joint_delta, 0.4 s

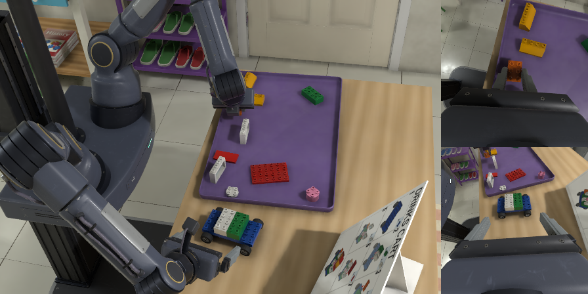R joints 42 32 8 91 31 73 50, 449 -308 120, 15 81 -57, 98 -19 0, 110. L joints -9 44 11 111 120 -73 161, 395 212 48, -8 56 -82, 99 14 0, 31. Torso joints 516. Base. Camera 691 -958 1093, -21 68 -71, 97 22 -7

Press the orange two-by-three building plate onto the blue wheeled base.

R500501500500500499500500 L447459564481499438395470 B500500500
